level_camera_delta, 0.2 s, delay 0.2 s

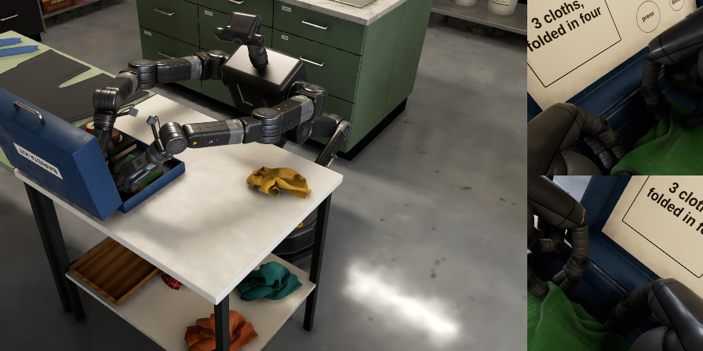R -448 1006 1294, 15 98 -15, -34 -9 -94, 17, tips 15 32 123, 24 65 125, 6 64 124, -10 40 64, -21 39 58. L -370 1005 1236, -25 94 22, 83 9 56, 10, tips 16 -38 122, 23 -64 124, 6 -63 124, -10 -40 64, -21 -39 57. Base. Camera 1044, 2 61 79, 100 -3 0

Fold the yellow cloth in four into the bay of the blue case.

R492500488500500500499t500499501i500499500m500499501r500500497l500501496 L491500488500500500516t499512503i501497501m501495502r500500502l500500503 B500500500
